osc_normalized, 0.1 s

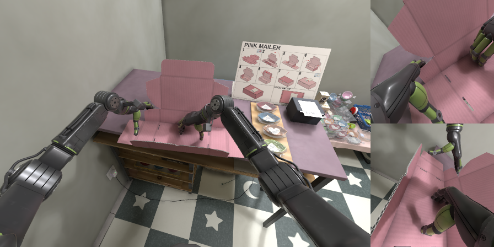R 562 3 817, 2 0 -100, 35 94 1, 80, tips 15 -1 124, 21 94 125, 4 94 126, -13 95 121, -28 95 107. L 603 213 839, -6 -23 -97, -97 24 0, 96, tips 15 36 106, 21 -130 107, 4 -130 108, -13 -131 104, -31 -125 83. Base. Head 3 46. Camera 78 5 1368, 71 3 -71, 5 -100 0

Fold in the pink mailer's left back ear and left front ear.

[0.000, 0.000, 0.000, 0.000, 0.000, 0.000, -0.69, 0.000, 0.000, 0.000, 0.000, 0.000, 0.000, 0.000, 0.000, 0.000, 0.000, 0.000, 0.000, 0.000, 0.000, 0.000, -0.022, -0.062, 0.008, -0.113, 0.020, 0.110, -1.00, 0.004, -0.043, 0.042, 0.000, 0.075, 0.061, 0.000, 0.069, 0.063, -0.001, 0.071, 0.064, 0.019, 0.056, 0.063, 0.000, 0.000, 0.000, 0.000, 0.000]
